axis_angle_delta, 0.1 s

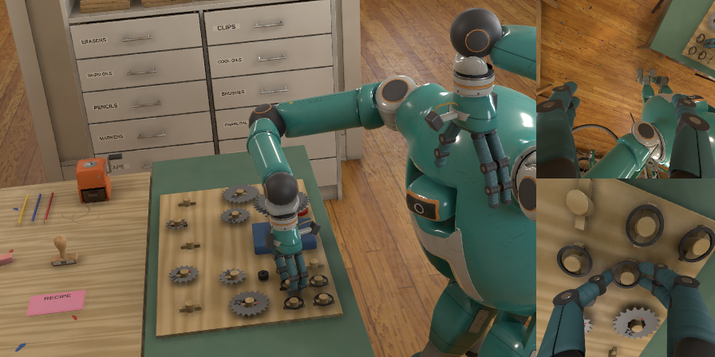R 415 -146 28, 0 3 -100, -2 100 3, 34, tips 0 -25 146, 12 26 147, -12 26 147. L 302 320 470, 0 0 -100, 0 -100 0, 126, tips 0 75 145, 12 -74 147, -12 -74 147. Base. Camera 1024 1226 1092, -34 -81 -47, -90 42 -7

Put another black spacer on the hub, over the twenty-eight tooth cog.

right position: 0.0 0.0 0.9; gripper: 1.9; thumb: 0.0 0.7 -0.2; index: 0.0 -0.7 -0.2; middle: 0.0 -0.6 -0.1
left position: 0.0 0.0 0.0
base: 0.0 0.0 0.0
